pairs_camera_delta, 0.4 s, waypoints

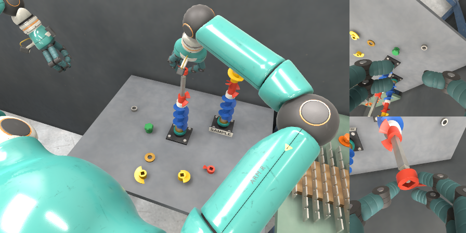R 33 -155 748, -9 22 97, -94 -35 0, 17, tips 0 -19 145, 12 20 147, -12 12 145. L -369 -176 824, 47 66 59, -19 -58 79, 32, tips 0 25 130, 12 -24 131, -12 -24 130. Base. Camera 763, 3 -69 -72

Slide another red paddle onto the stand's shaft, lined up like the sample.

R: position x=-2 y=+34 z=+35 rotation rx=+0.0 ry=+0.0 rz=+0.3 grip=-15 thumb thumb_x=+0 thumb_y=+5 thumb_z=-2 index index_x=+0 index_y=-10 index_z=-3 middle middle_x=+0 middle_y=+0 middle_z=-1 | L: position x=+0 y=+0 z=+0 grip=+1 thumb thumb_x=+0 thumb_y=+0 thumb_z=+0 index index_x=+0 index_y=+0 index_z=+0 middle middle_x=+0 middle_y=+0 middle_z=+0 | base forward=+0 left=+0 turn_left=+0.0
